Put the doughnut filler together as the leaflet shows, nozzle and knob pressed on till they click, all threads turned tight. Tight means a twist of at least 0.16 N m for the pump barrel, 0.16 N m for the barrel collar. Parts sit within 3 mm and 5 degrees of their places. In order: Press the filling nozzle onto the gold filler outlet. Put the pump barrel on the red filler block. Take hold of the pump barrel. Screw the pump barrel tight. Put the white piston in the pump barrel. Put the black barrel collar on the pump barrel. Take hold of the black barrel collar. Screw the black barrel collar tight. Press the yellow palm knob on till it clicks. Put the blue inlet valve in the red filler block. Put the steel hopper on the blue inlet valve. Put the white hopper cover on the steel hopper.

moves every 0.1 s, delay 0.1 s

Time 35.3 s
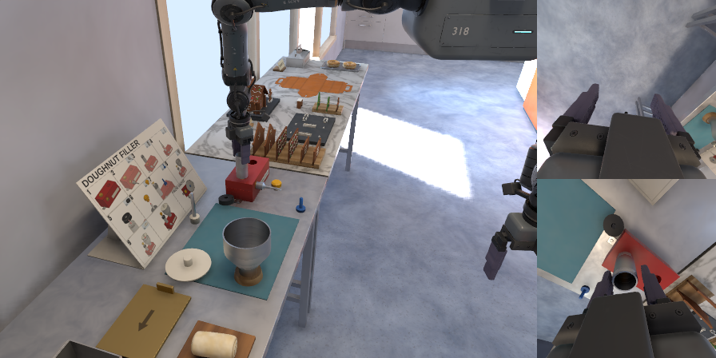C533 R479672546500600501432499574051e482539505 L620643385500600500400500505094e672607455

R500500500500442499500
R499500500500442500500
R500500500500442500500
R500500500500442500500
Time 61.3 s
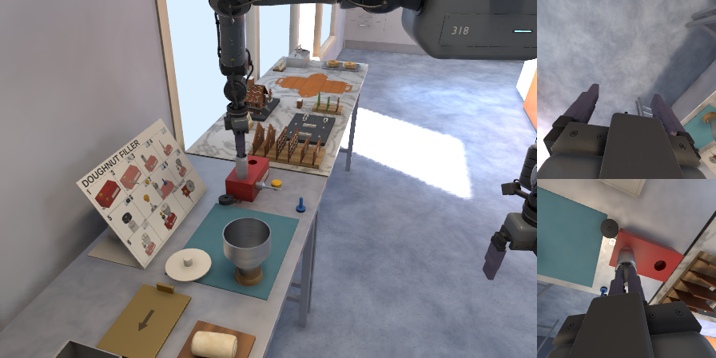C533 R479664546502600499479501598011e481534502 L620643385500600500400500505094e672606455

hold
R501503499
R500501500500500500513
R500500500
hold
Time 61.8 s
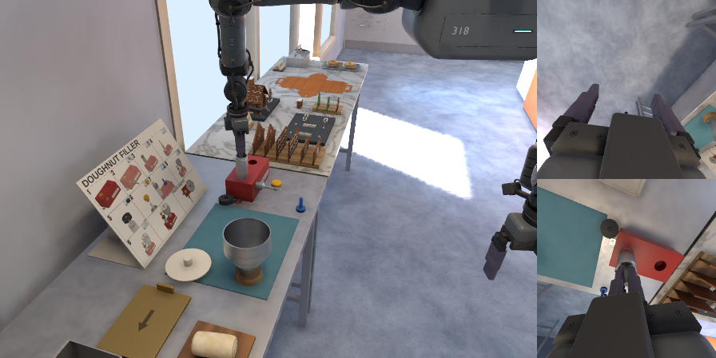C533 R479664546502600499479501598011e481534501 L620643385500600500400500505094e672606455

hold
hold
hold
hold
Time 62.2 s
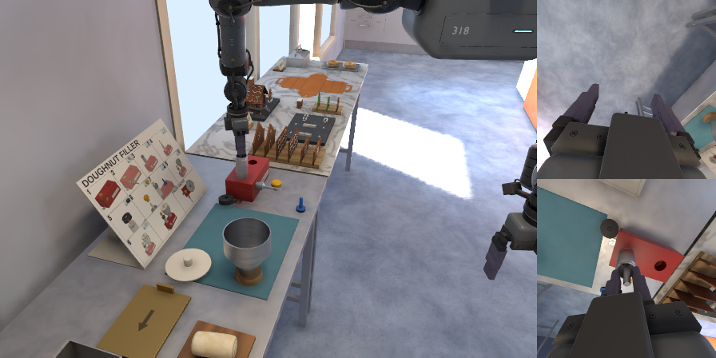C533 R479664546502600499479501598024e481534501 L620643385500600500400500505094e672606455

hold
R500492500
R500482500
R499469501500499500500
R499459501500496500540
